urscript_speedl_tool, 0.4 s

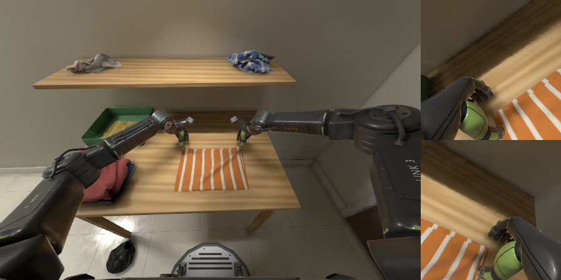R 155 535 495, -17 98 -14, 6 15 99, 61, tips 15 9 125, 21 84 126, 4 85 126, -13 85 122, -27 87 109. L -133 540 501, 15 97 -17, -6 -16 -99, 61, tips 15 -9 124, 21 -84 126, 4 -84 125, -13 -85 122, -28 -87 109. Base. Head 0 46. Camera 604, 0 72 69, 100 0 0

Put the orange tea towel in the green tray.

speedl(in_tool([0.000, -0.046, -0.067, -0.19, 0.04, 0.45]), a=5) # right
rq_move(93) # right
set_thumb([0.000, 0.000, 0.000]) # right
set_index([0.000, 0.000, 0.000]) # right
set_middle([0.000, 0.000, 0.000]) # right
set_ring([0.000, 0.000, 0.000]) # right
set_little([0.000, 0.000, 0.000]) # right
speedl(in_tool([0.019, 0.024, -0.069, 0.06, -0.03, 0.49]), a=5) # left
rq_move(95) # left
set_thumb([0.000, 0.000, 0.000]) # left
set_index([0.000, 0.000, 0.000]) # left
set_middle([0.000, 0.000, 0.000]) # left
set_ring([0.000, 0.000, 0.000]) # left
set_little([0.000, 0.000, 0.000]) # left
set_base([0.000, 0.000, 0.000])
set_head([0.00, 0.00])
